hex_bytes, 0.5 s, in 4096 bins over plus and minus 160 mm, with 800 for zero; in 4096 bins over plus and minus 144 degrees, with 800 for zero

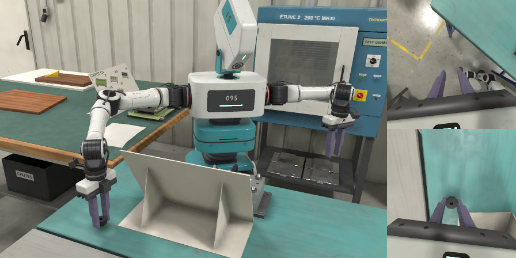R -297 696 926, 1 100 0, 51 0 86, 34. L 583 594 1253, 0 100 0, -91 0 -41, 36. Base. Camera 1622, 1 37 93, 100 -1 0

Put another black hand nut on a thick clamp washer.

8397F231E7FF8076FED2F800800800800800800B73800800800
